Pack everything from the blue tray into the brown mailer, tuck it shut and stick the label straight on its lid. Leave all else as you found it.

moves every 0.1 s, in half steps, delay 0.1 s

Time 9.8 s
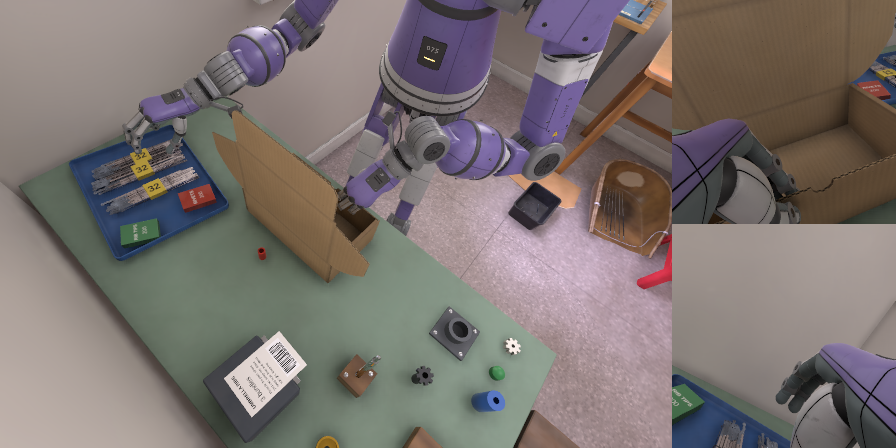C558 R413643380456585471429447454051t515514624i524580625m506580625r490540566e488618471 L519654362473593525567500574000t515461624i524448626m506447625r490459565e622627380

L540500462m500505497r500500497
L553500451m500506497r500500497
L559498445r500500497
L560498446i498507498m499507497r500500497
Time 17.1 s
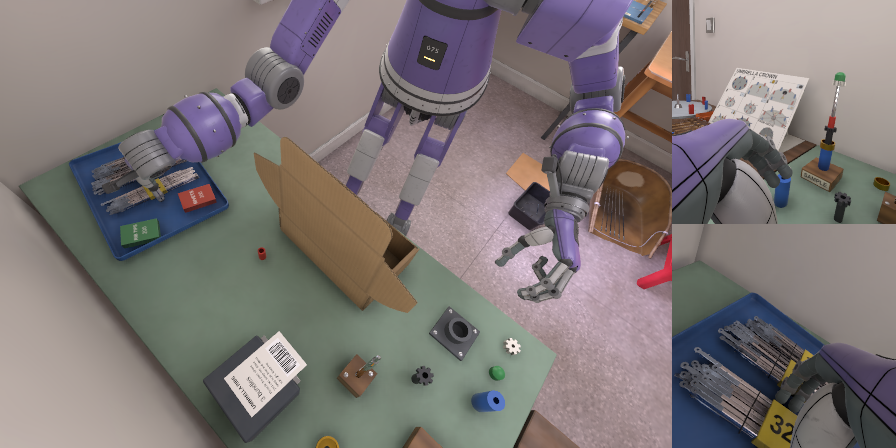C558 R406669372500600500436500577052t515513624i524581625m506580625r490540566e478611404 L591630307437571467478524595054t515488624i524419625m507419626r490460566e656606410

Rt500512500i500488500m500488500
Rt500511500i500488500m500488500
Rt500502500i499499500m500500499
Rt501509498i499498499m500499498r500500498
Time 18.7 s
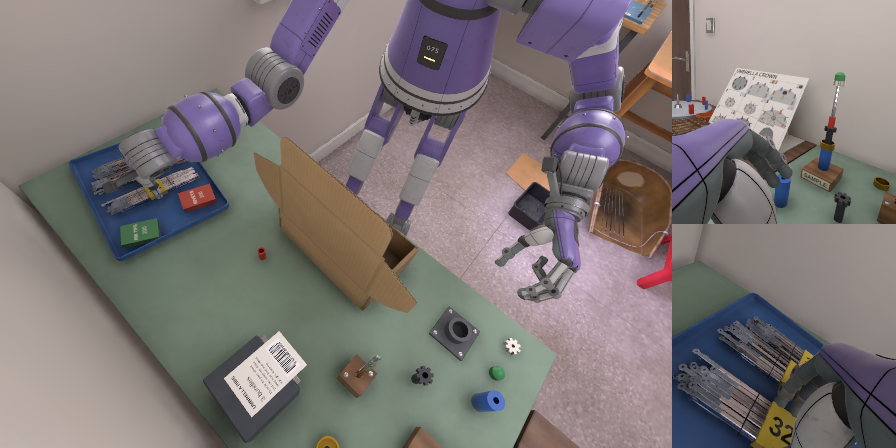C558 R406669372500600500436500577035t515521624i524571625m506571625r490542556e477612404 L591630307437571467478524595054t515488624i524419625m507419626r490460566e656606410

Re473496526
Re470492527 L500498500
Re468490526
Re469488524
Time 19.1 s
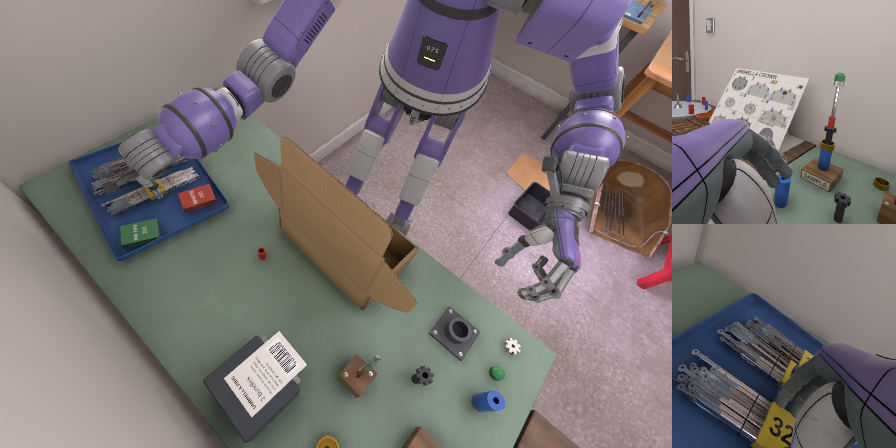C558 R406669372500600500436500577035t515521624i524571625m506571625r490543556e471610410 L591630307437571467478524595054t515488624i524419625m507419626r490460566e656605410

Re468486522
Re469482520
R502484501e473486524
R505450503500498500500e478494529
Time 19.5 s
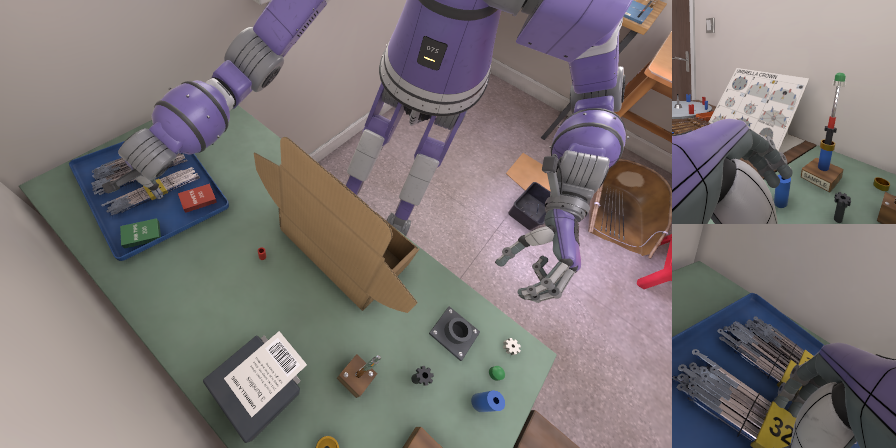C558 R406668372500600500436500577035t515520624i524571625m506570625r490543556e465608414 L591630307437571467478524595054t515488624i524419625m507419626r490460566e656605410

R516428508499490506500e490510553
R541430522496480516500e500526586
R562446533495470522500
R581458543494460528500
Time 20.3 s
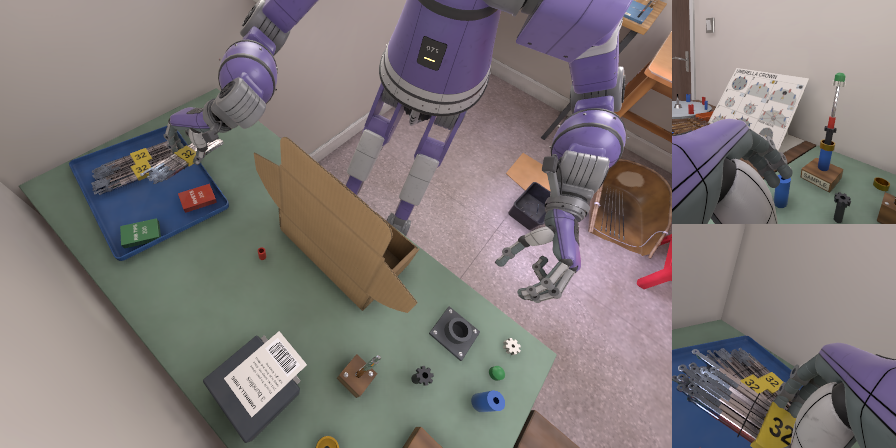C558 R433649387469594486411476539035t515521624i524571625m506571625r490543556e468612459 L591630307437571467478524595054t515488624i524419625m507419626r490460566e656605410

R606476556492446536500e500446611
R606476556492446536500e500442595
R609476555492446536500e499442579
R608476544493448535500e509458557
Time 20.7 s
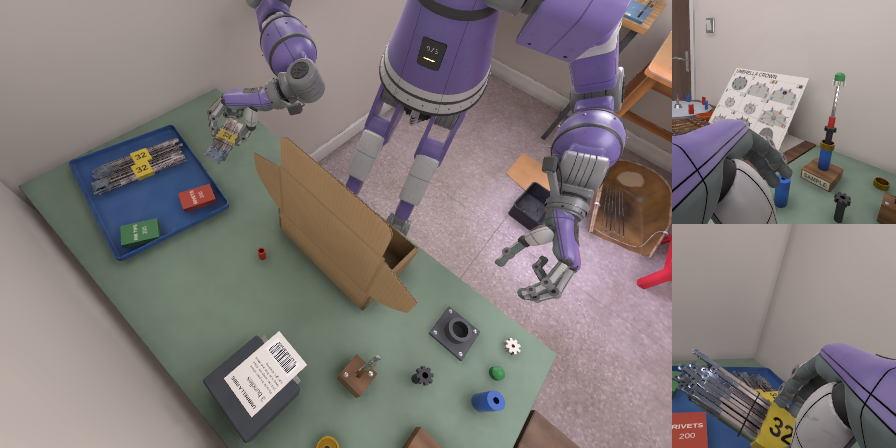C558 R455643398455582466411454506035t515521624i524571625m506570625r490543556e468600479 L591630307437571467478524595054t515488624i524419625m507419626r490460566e656606410

R610478527497452535500e521484538
R611482495504460531500e542524515
R604488462508470527500e559560491
R593494431514482521500e576586463
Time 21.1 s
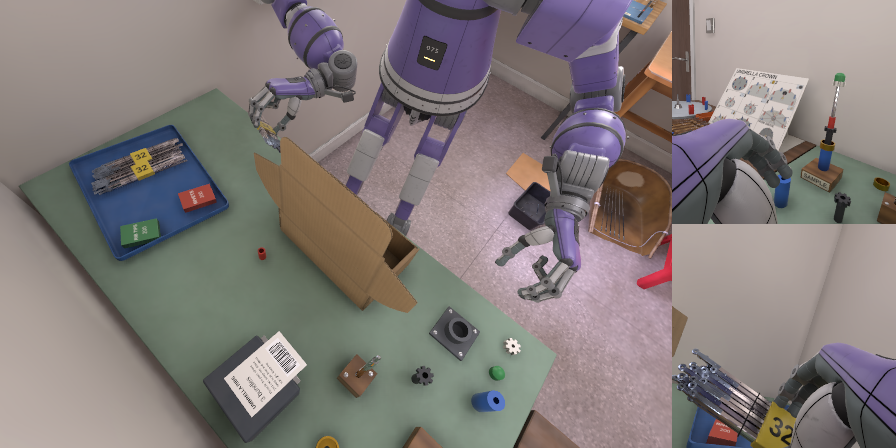C558 R477639398450573453425436481035t515520624i524571625m506570625r490544556e475603483 L591630307437571467478524595054t515488624i524419625m507419626r490460566e656606410

R581496411518492514500e585594438
R576498400520496506500e584592418
R571500400522494501500e579576411
R569502399527488492500e576564407
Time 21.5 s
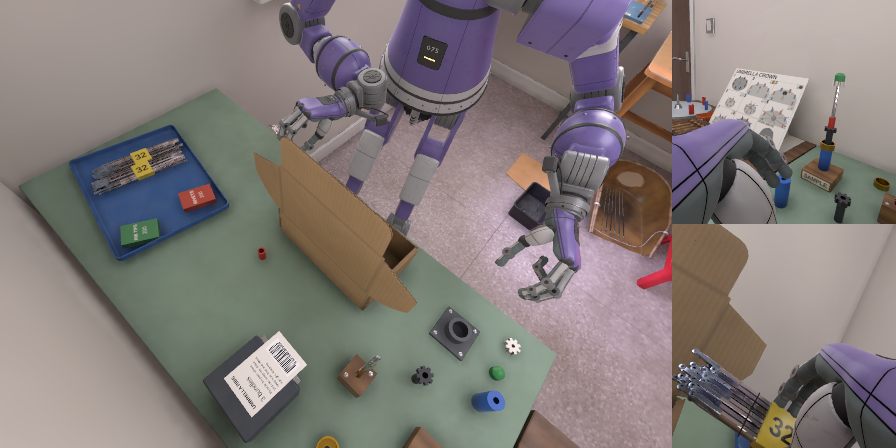C558 R493639379447575461430435469035t515520624i524571625m506570625r490544556e493621468 L591630307437571467478524595054t515488624i524419625m507419626r490460566e656606410

R566502401531486480500e567548407
R563504402535482469500e560538399
R565502399538478459500e556528385
R565506399539476455500e544518374
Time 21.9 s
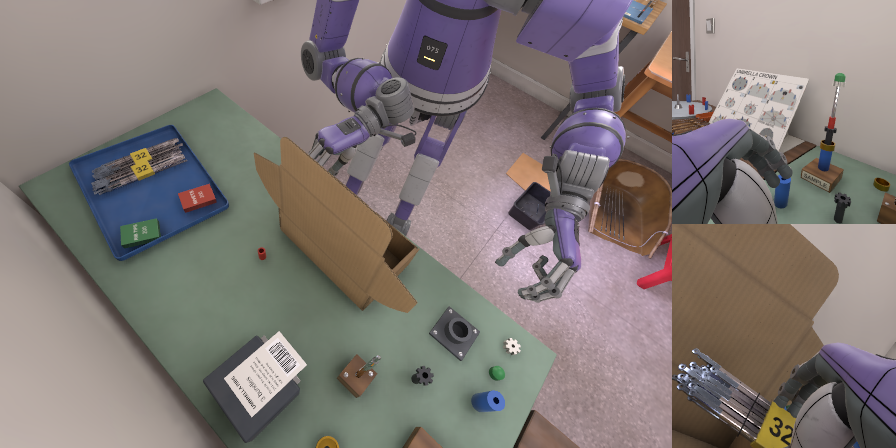C558 R507640360467591476425459448035t515520624i524571625m506570625r490544556e506630447 L591630307437571467478524595054t515488624i524419625m507419626r490460566e656606410

R563504398538476454500e543504367
R555504409533478459500e542494382
R545504429527482467500e525488405
R527502458517488480500e508490438
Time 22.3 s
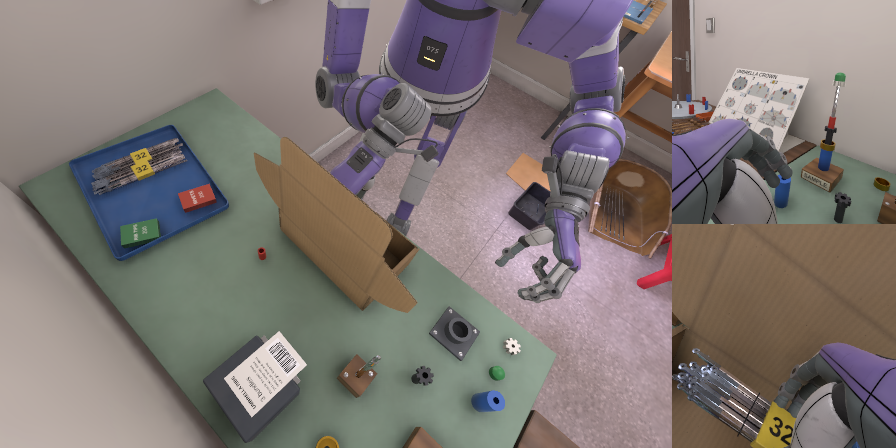C558 R520642342496600497428495431035t515521624i524571625m506571625r490544556e514629423 L591630307437571467478524595054t515488624i524419625m507419626r490460566e656606410

R508500484506496492500e497494476
R500500500
hold
hold
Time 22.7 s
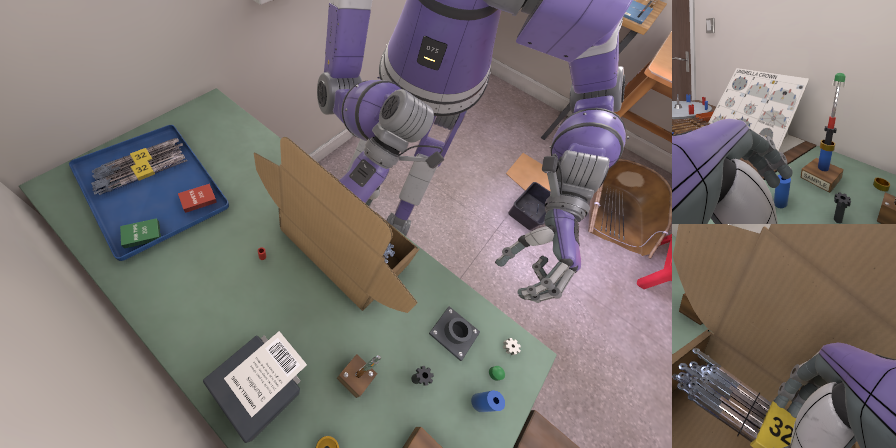C558 R521642341500600500429500429035t515521624i524571625m506571625r490544556e514629420 L591630307437571467478524595054t515488624i524419625m507419626r490460566e656605410

hold
R496528498
R493560496
R493582496
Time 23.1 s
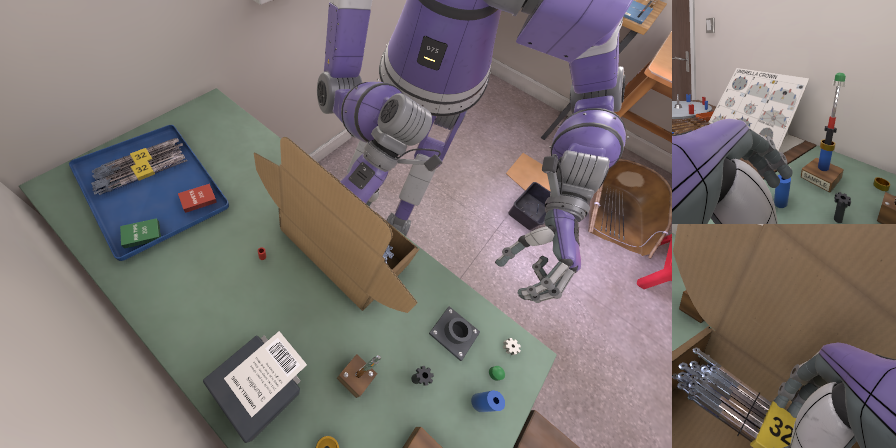C558 R520648340500600500429500429035t515521624i524571625m506571625r490544556e513629423 L591630307437571467478524595054t515488624i524419625m507419626r490460566e656605410

R495584497
R498576499
R500564500
R500550500e493502510
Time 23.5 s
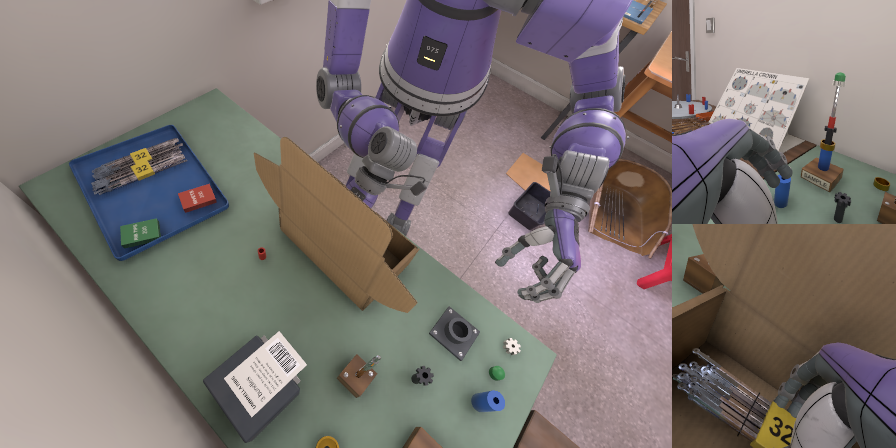C558 R520664340500600500429500430035t515521624i524571625m506571625r490544556e513630428 L591630307437571467478524595054t515488624i524419625m507419626r490460566e656605410

R500538500
R500522500
hold
hold
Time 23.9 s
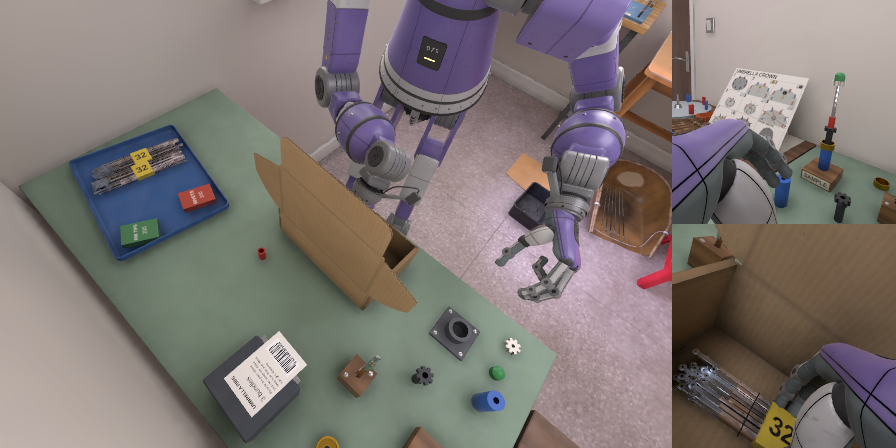C558 R520669340500600500429500430035t515521624i524571625m506571625r490544556e512630428 L591630307437571467478524595054t515488624i524419625m507419626r490460566e656606410

hold
Rt501509499i499496500m500496499
Rt500501500i500499500m500499500
Rt500499500i500501500m500501500
Rt500499500i500502500m500502500
Rt500499500i500502500m500502500
Rt500498500i500503500m500503500
Rt500494500i500507500m500507500r500498504
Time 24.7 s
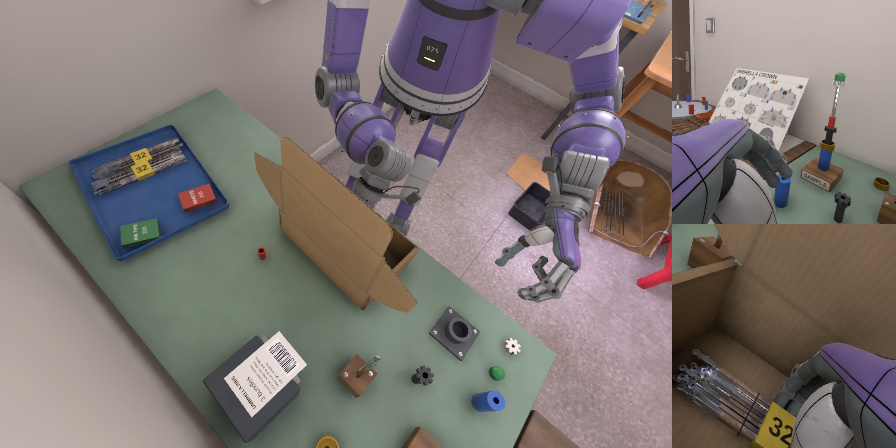C558 R520669340500600500429500430041t515518625i524574626m506574626r490544556e512630428 L591630307437571467478524595054t515488624i524419625m507419626r490460566e656606410

Rt500495500r500497506
Rt500497500r500497507
Rr500499505
Rr500500504
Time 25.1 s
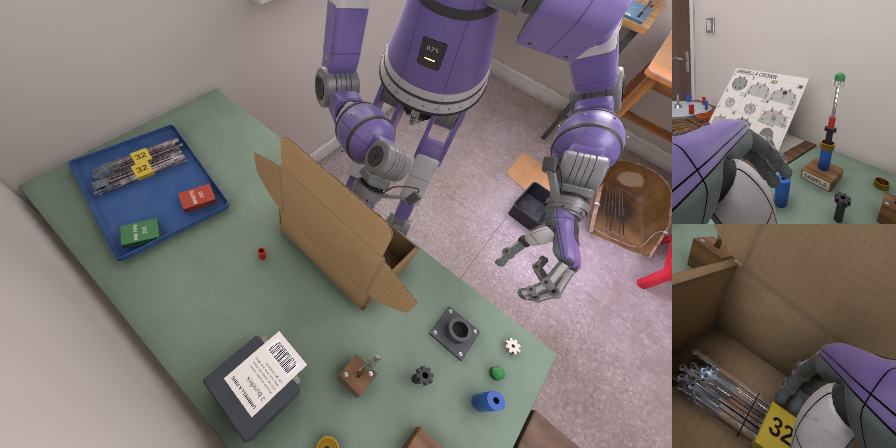C558 R520669340500600500429500430052t515513625i524580626m506580626r490540564e512630428 L591630307437571467478524595054t515488624i524419625m507419626r490460566e656606410

hold
hold
Rt500501500
R500482500
R502450501
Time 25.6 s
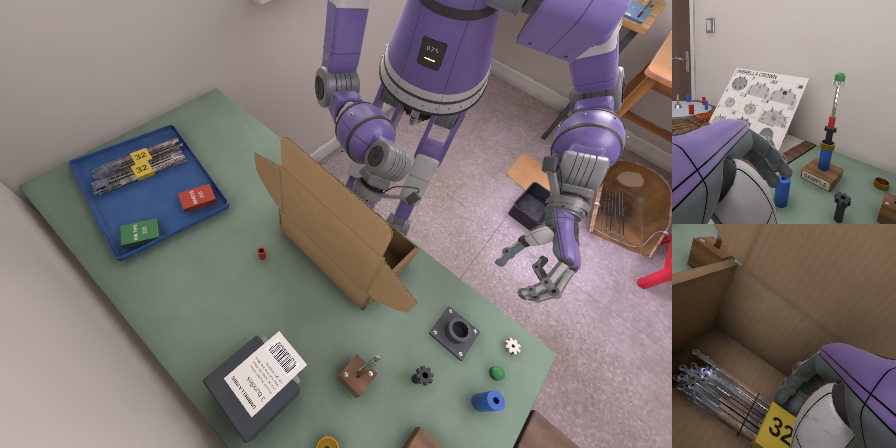C558 R520669340500600500429500430052t515513625i524580626m506580626r490540566e512630428 L591630307437571467478524595054t515488624i524419625m507419626r490460566e656606410

R502416501
R504396502e502494471
R494398515496504507500
R478412538489512521500
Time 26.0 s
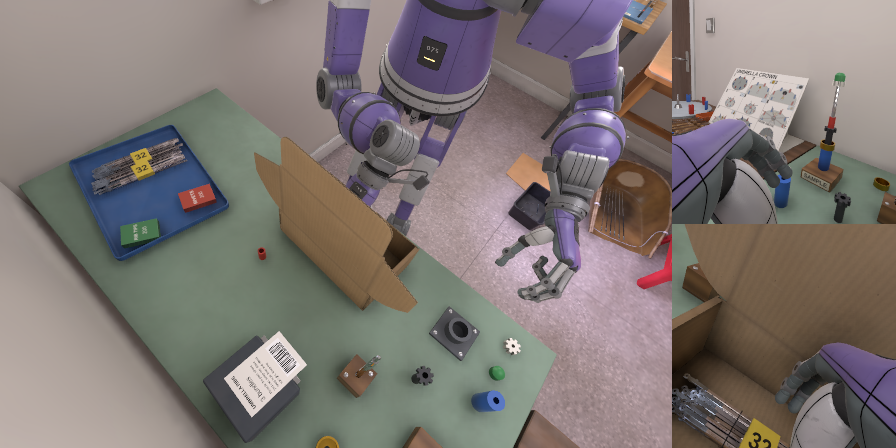C558 R520651340500600499429499430051t515514625i524580626m506580626r490540566e512629424 L591630307437571467478524595054t515488624i524419625m507419626r490460566e656605410

R460440563480522533500
R449468579475528543500
R444488588470530548500e461504583
R443496585470530548500e470500591
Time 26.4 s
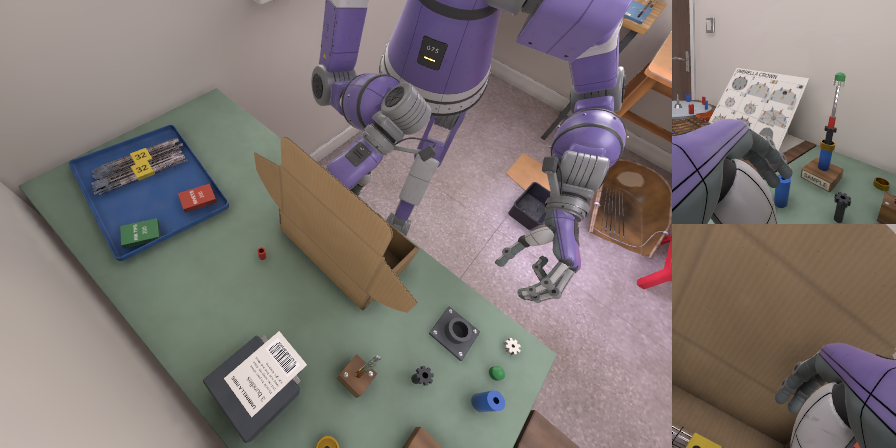C558 R511640353475596487422472444051t515514625i524580626m506580626r490540566e507630437 L591630307437571467478524595054t515488624i524419625m507419626r490460566e656605410

R435494584468528544500e492494609
R427488582464522538500e505484623
R417482576460514524500e477470624
R406476566459502510500
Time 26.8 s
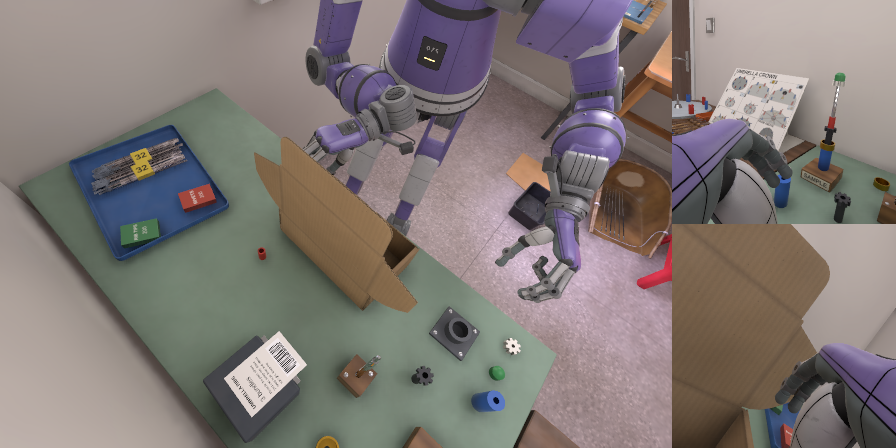C558 R496638369447580472427440468051t515514625i524580626m506580626r490540566e505627460 L591630307437571468478524595054t515488624i524419625m507419626r490460566e656605410

R396476551460500499500
R390482541465504488500
R388494529476516481500e430458538
R389510518489530474500e458482503
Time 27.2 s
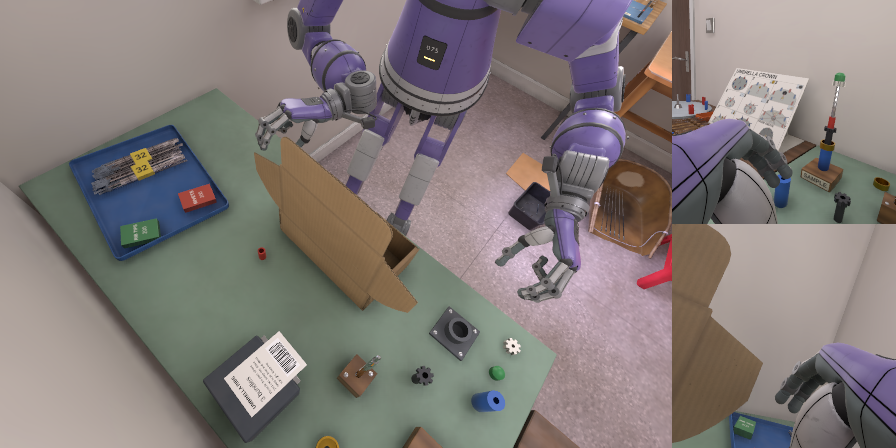C558 R475633378448572453424437487051t515514625i524580626m506580626r490540566e487617474 L591630307437571467478524595054t515488624i524419625m507419626r490460566e656605410

R386522510498542470500e480506474
R386528505504550466500e494520452
R387532504505552464500e497526437
R388534502508552464500e494526426
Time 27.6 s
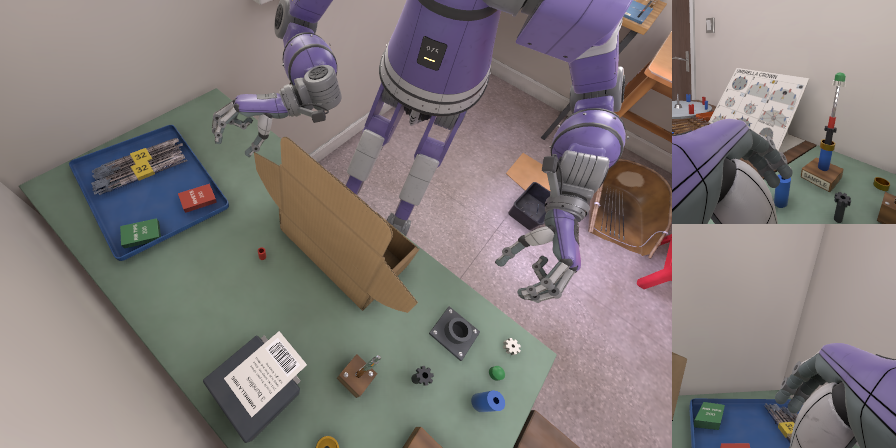C558 R451637381453582466412455512051t515514625i524580626m506580626r490540566e484619466 L591630307437571467478524595054t515488624i524419625m507419626r490460566e656605410

R390534503508550464500e487522418
R387534504508550464500e480514410
R385534503508550464500e472506404
R387532504507550465500e463494399
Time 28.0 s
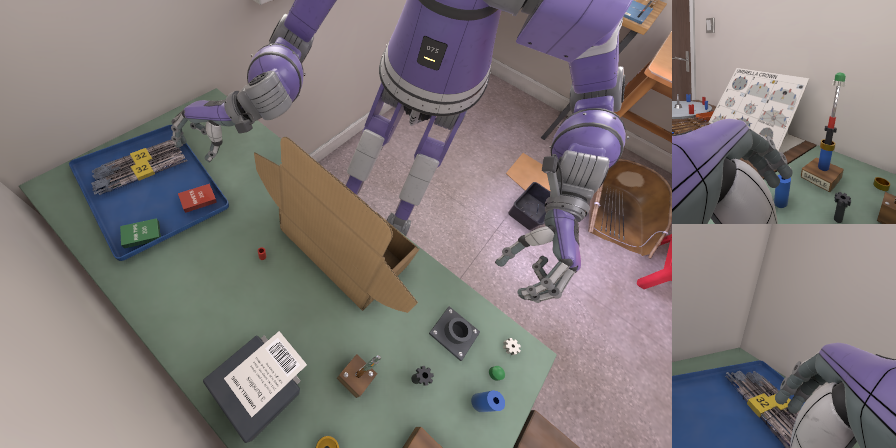C558 R429645382467593485413476542051t515514625i524580626m506580626r490540566e480622449 L591630307437571467478524595054t515488624i524419625m507419626r490460566e656605410

R384532504507550465500e453480392
R384532505507550465500e445462390
R393532505506546467500
R410526504504540471500
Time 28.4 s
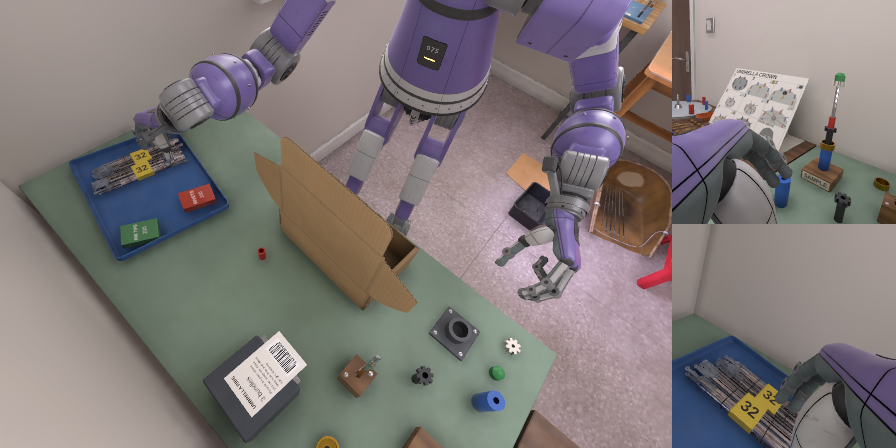C558 R406652383489599497429494570051t515514625i524580626m506580626r490540566e469615427 L591630307437571467478524595054t515488624i524419625m507419626r490460566e656606410

R440518502503526481500
R472508501
R493502501503502499500
R500500500
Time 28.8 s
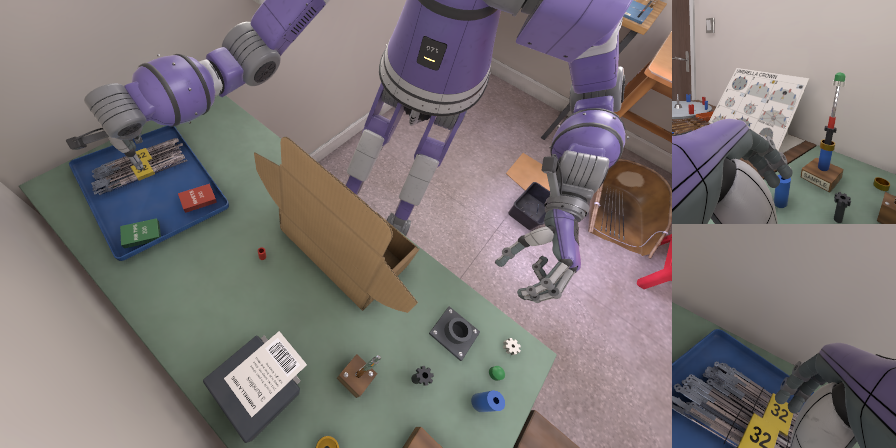C558 R396655384500600500441500581051t515514625i524580626m506580626r490540566e464608418 L591630307437571467478524595054t515488624i524419625m507419626r490460566e656606410

hold
R500502500499500502500
R500500500
hold
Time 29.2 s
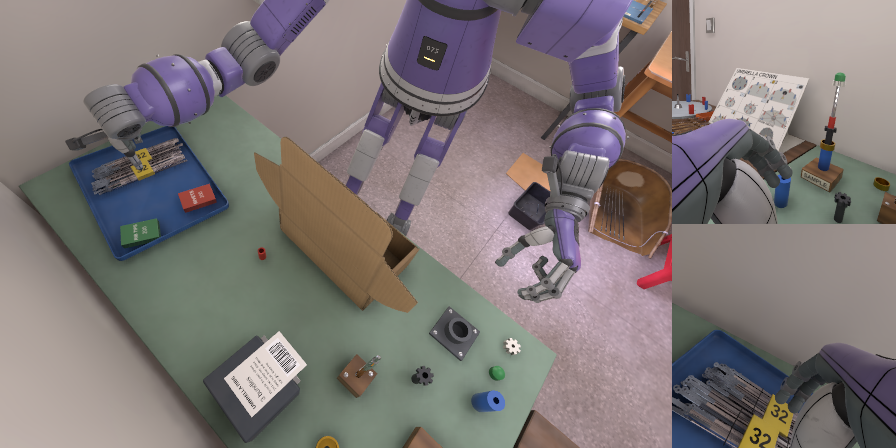C558 R396655384500600500441500581051t515514625i524580626m506580626r490540566e464608418 L591630307437571467478524595054t515488624i524419625m507419626r490460566e656606410

R504510497
R507528490
R509540487
R509542487
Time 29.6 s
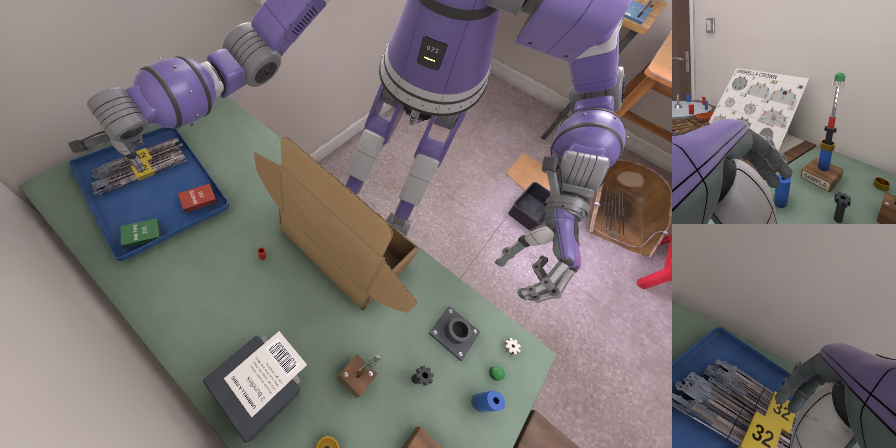C558 R397659383500600500441500581051t515514625i524580626m506580626r490540566e466609416 L591630307437571467478524595054t515488624i524419625m507419626r490460566e656606410

R506538492
R503532495
R501520498
R501510498
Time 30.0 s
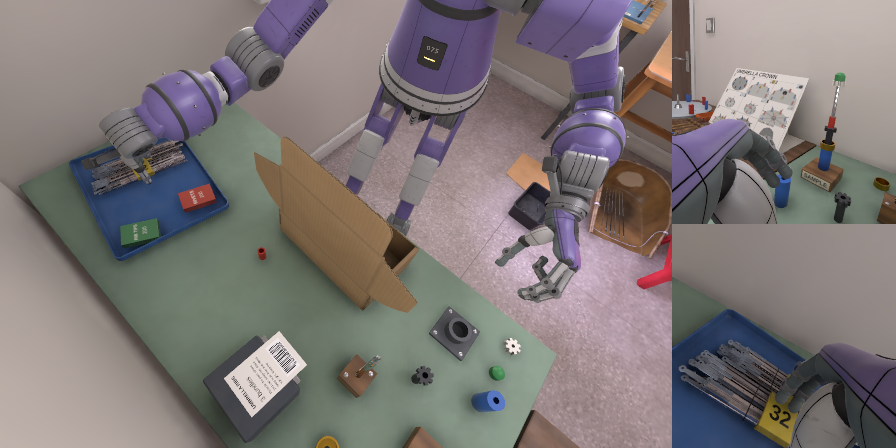C558 R398666381500600500441500581051t515514625i524580626m506580626r490540566e467609414 L591630307437571467478524595054t515488624i524419625m507419626r490460566e656606410

R504504497
R507504490
R510504485
R514504482
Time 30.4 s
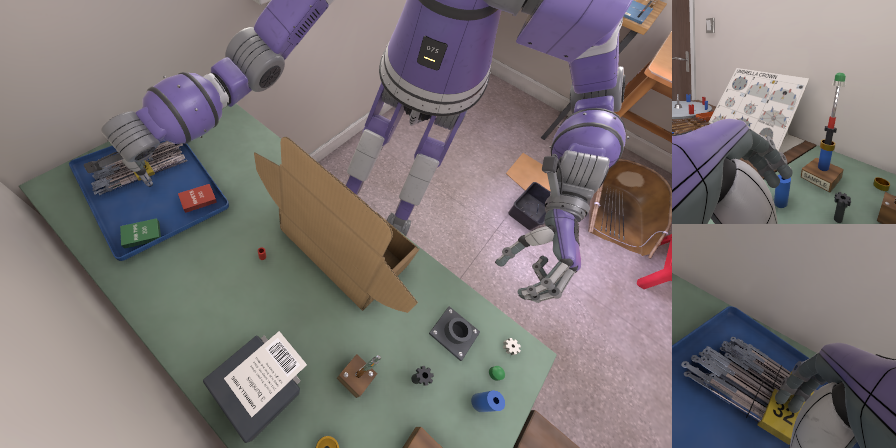C558 R399666380499600500441499581052t515514625i524580626m506581625r490540566e467609413 L591630307437571467478524595054t515488624i524419625m507419626r490460566e656606410

R514504482
R514504482i499499499
R509498487m500499500
R506490494
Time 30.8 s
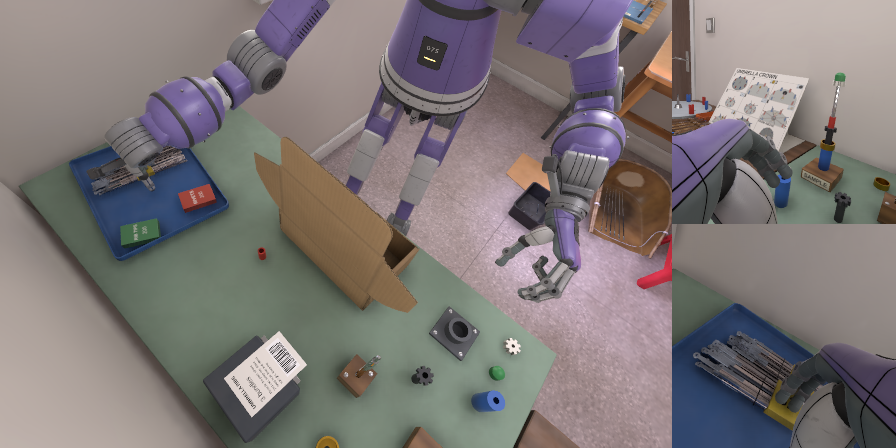C558 R401666377499600501441499581052t515514625i524579625m506581625r490540566e468609411 L591630307437571467478524595054t515488624i524419625m507419626r490460566e656606410

R496486507
R483490523
R481494526i501501501
hold
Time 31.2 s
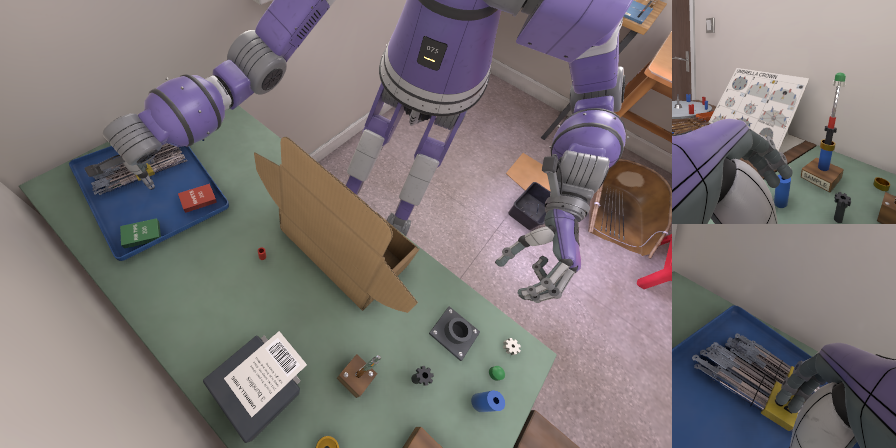C558 R400664379500600500441500581051t515514625i523579625m506580625r490540566e467609413 L591630307437571467478524595054t515488624i524419625m507419626r490460566e656606410

hold
hold
hold
R496508503
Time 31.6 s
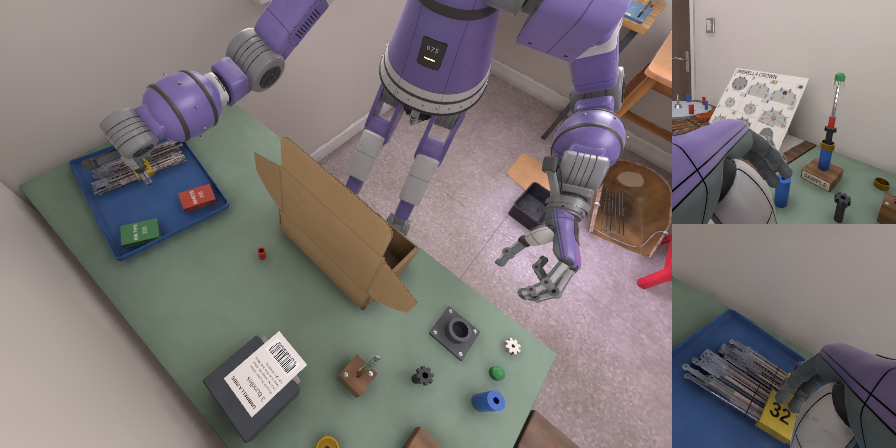C558 R399664380500600500441500581051t515514625i524580626m506580625r490540566e467609414 L591630307437571467478524595054t515488624i524419625m507419626r490460566e656606410

R495516504
R498518504
R500514500
hold
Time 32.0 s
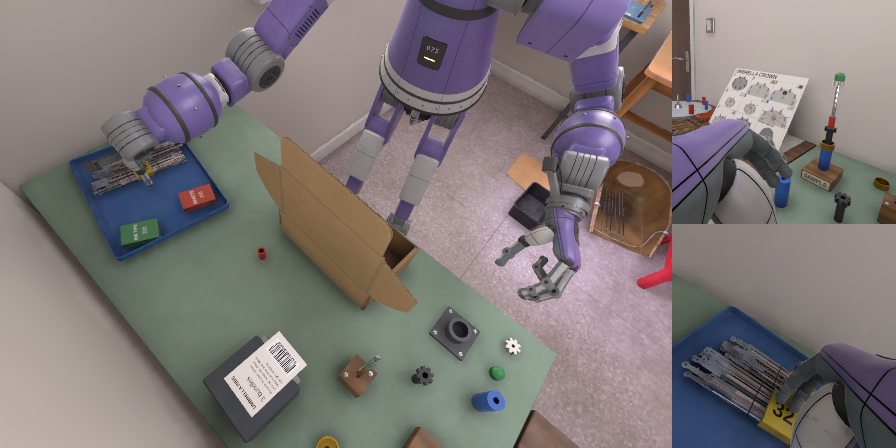C558 R398666381499600500441500581051t515514625i524580626m506580625r490540566e467609413 L591630307437571467478524595054t515488624i524419625m507419626r490460566e656605410

R505510496
R507508490m500501500
R513508484i499500500
R516508479
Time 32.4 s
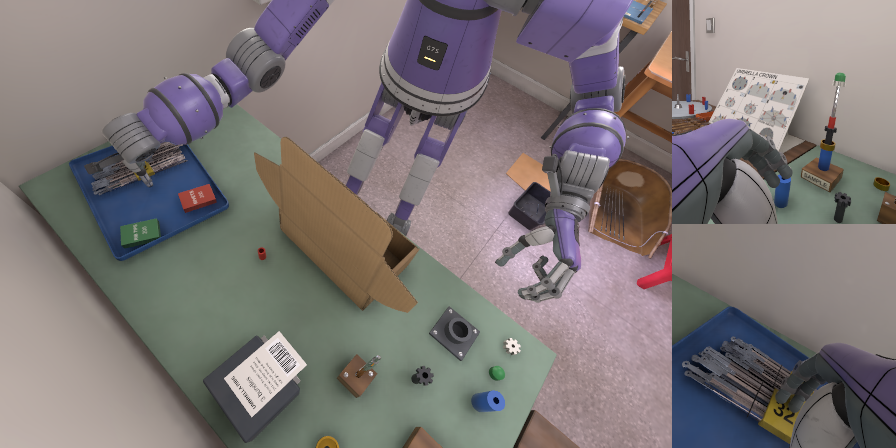C558 R399666380499600501441499581053t515514625i524582626m506581625r490540566e467609412 L591630307437571467478524595054t515488624i524419625m507419626r490460566e656606410

R517508477i499497500
R515508481i500495500m500498501
R514508482
Ri500495499
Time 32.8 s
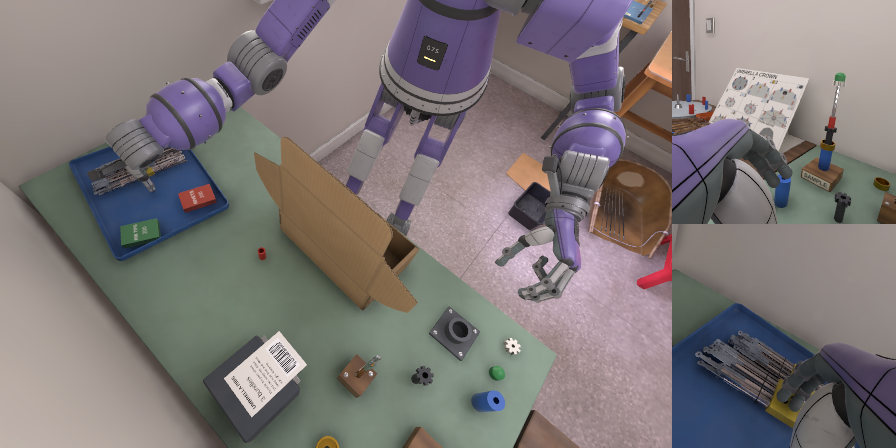C558 R401666376499600501441499581053t515514625i523581626m506582625r490540566e469608410 L591630307437571467478524595054t515488624i524419625m507419626r490460566e656606410

Rm500497500
Ri500500499m500496500
Ri500502501
R505504498
R506482501m500496501
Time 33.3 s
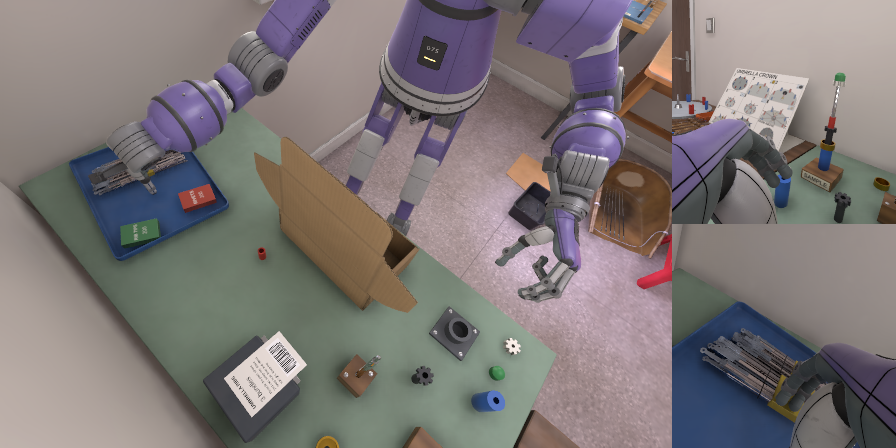C558 R402666375499600501441499581051t515514625i523579625m506581625r490540566e469609410 L591630307437571467478524595054t515488624i524419625m507419626r490460566e656606410

R506460510500500500500
R510460537508500506500m500501500
R523478564517500511500e508532566
R531496582520500513500
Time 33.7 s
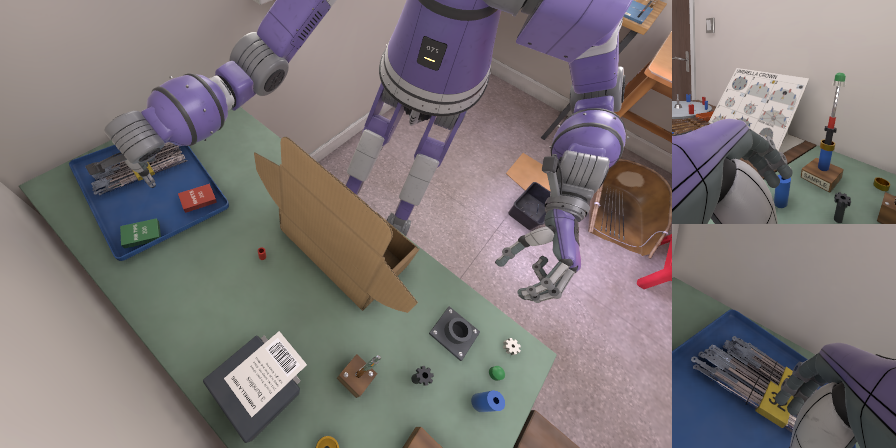C558 R404660380497600504441495580050t515514625i523580626m506579626r490540566e470613418 L591630307437571467478524595054t515488624i524419625m507419626r490460566e656606410

R531500587522500514500m500501500
R530502588522500514500
R529500583522500514500
R527502578520500513500
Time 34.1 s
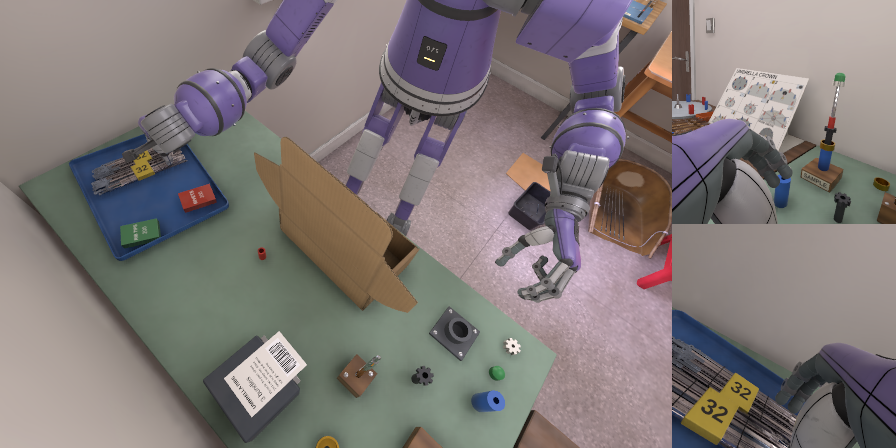C558 R410660398486597518442477578051t515514625i523580626m506580626r490540566e474619434 L591630307437571467478524595054t515488624i524419625m507419626r490460566e656606410

R523502564517500511500e529518547
R515502540e525514525
hold
R499498502502502501500
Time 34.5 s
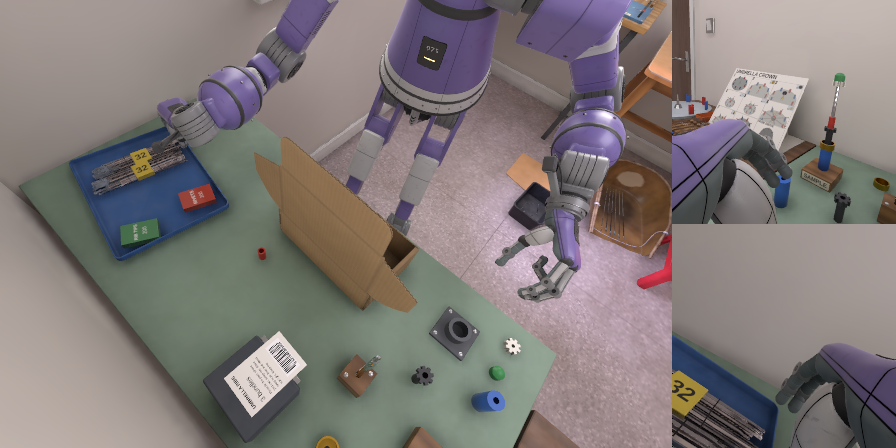C558 R413660409480594527444466576051t515514625i523580626m506580626r490540566e478622441 L591630307437571467478524595054t515488624i524419625m507419626r490460566e656605410

hold
hold
R499514497e511506492
R499526497e521510486
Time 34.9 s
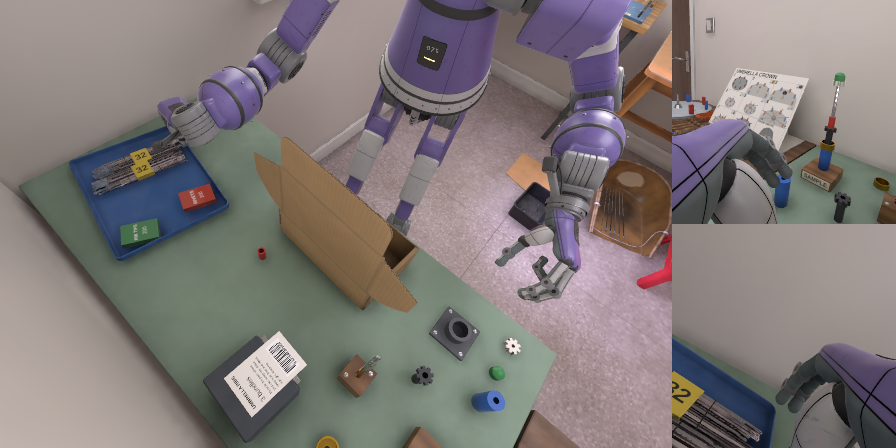C558 R413660410480594528445466576051t515514625i523580626m506580626r490540566e479622440 L591630307437571467478524595054t515488624i524419625m507419626r490460566e656606410

R499530497e519510485
R496524498
R493518496
R489508494
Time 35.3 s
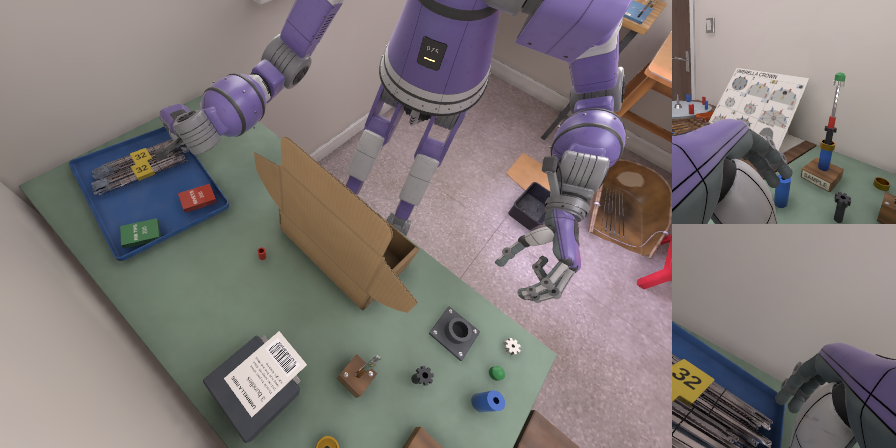C558 R413665409480594528445466576051t515514625i523580626m506580626r490540566e481623437 L591630307437571467478524595054t515488624i524419625m507419626r490460566e656606410

R489504492
R488502493
R490500502t501499500
R491500513t502499500
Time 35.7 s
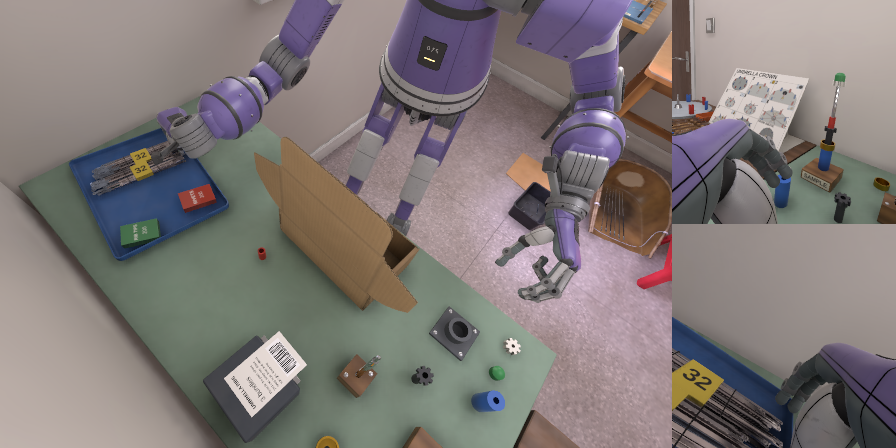C558 R411666408480594528444466576050t514514624i523580626m506580626r490540566e480622435 L591630307437571467478524595054t515488624i524419625m507419626r490460566e656606410

R488500523t502499500
R485502528
R482502529
R482502525
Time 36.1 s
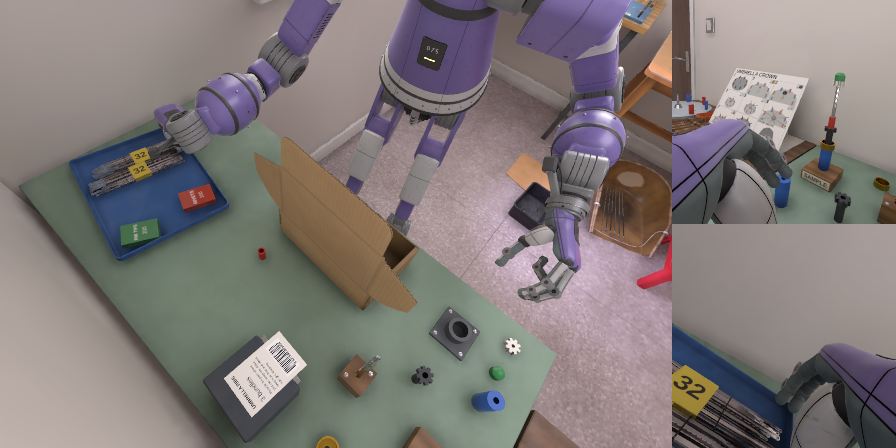C558 R408666412480594528444466576052t516513624i523580626m506580626r490540566e479622439 L591630307437571467478524595054t515488624i524419625m507419626r490460566e656606410

R482502522
R484498517
R491488509
R494476499500498500500t500501500
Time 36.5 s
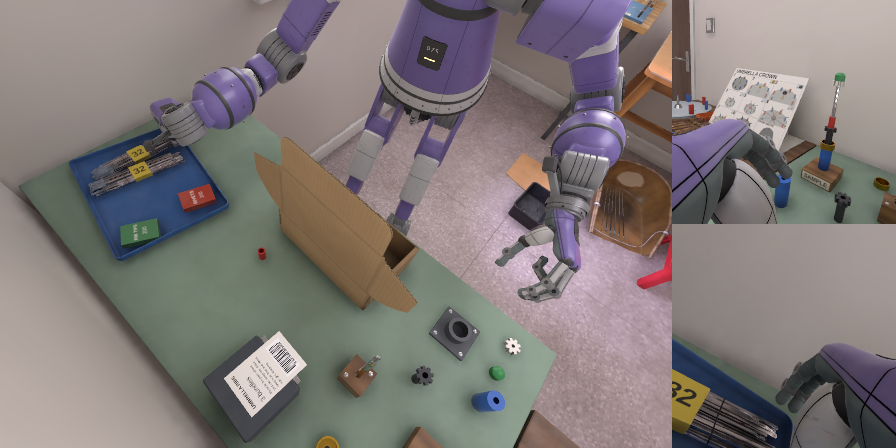C558 R405666416480594528444466576052t516513624i523580626m506580626r490540566e477621441 L591630307437571467478524595054t515488624i524419625m507419626r490460566e656606410

R483462484496496498500
R467456469490494493500t499501500
R445468450478488482500
R433486438468482472500
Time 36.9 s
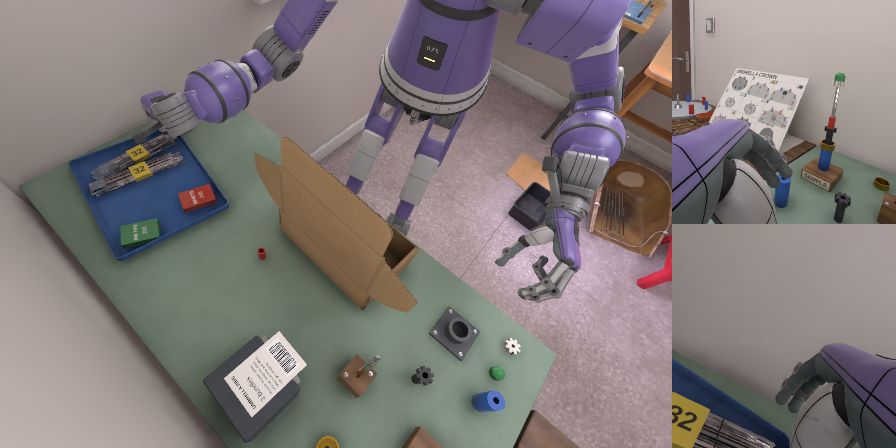C558 R400658412483596523441471575051t515514624i523580626m506580626r490540566e473618437 L591630307437571467478524595054t515488624i524419625m507419626r490460566e656606410

R437496439468482472500
R449498451473484479500
R472500472484490487500
R489498490
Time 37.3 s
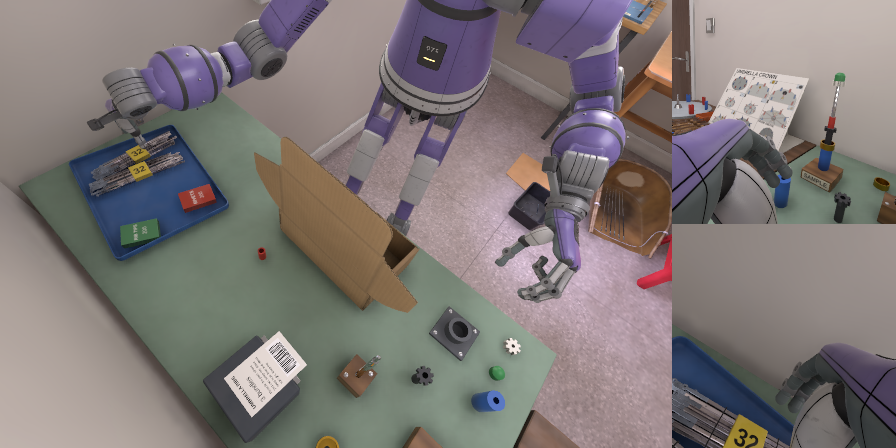C558 R389658400499600502429498571051t515514624i523579626m506580626r490540566e465612430 L591630307437571467478524595054t515488624i524419625m507419626r490460566e656606410

hold
R502500501499500502500
hold
hold
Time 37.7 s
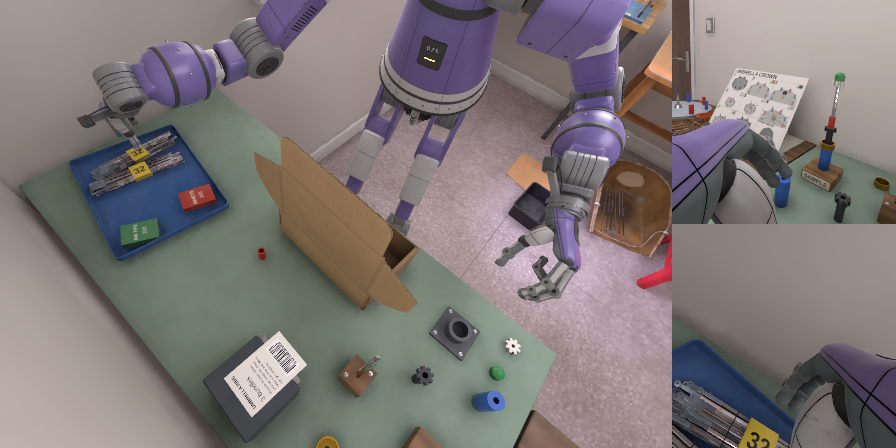C558 R389657399500600500429500570051t515514624i523579626m506580626r490540566e465613430 L591630307437571467478524595054t515488624i524419625m507419626r490460566e656606410

R498518499500498500500m500499500
R498536499500496500500t500505499i500497499m500497499
R498544499500496500500t500502500i500499500m500498500
R500540500t500505500i500497500m500497500
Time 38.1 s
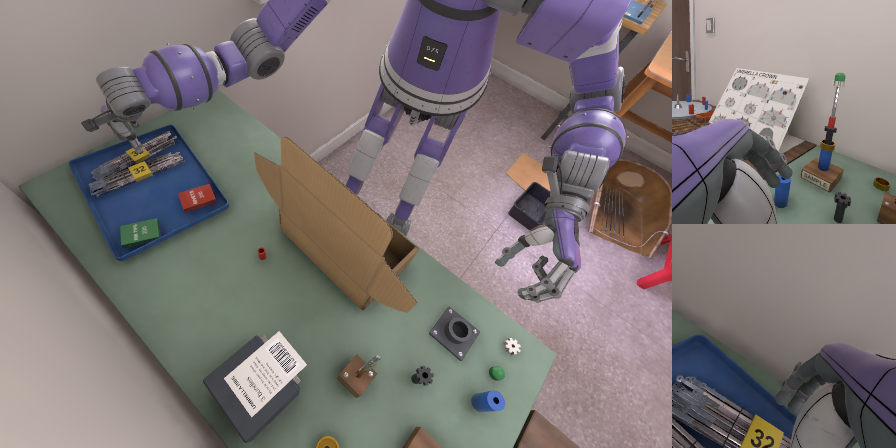C558 R388662399500600500428500569047t515516624i523578625m506578625r490540566e466613430 L591630307437571467478524595054t515488624i524419625m507419626r490460566e656606410

R500534500t500499500i501500500m500501500
R500530500m500501500
R500518500i500501500
R500508500
